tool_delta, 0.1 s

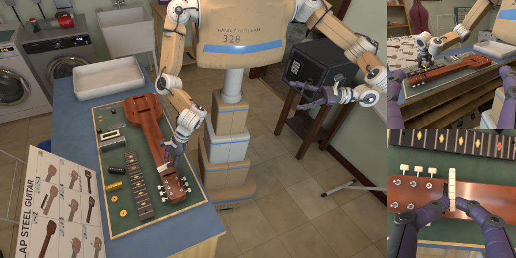R -110 771 554, -39 91 -16, -45 -3 89, 1, tips 0 -8 145, 0 9 146. L 388 516 685, -99 7 12, 12 0 99, 126, tips 0 75 146, 0 -74 147. Base. Camera 888, 0 71 70, 100 1 0

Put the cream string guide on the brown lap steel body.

R482488508497499508499t500528482i500458468 L500500499 B500500500
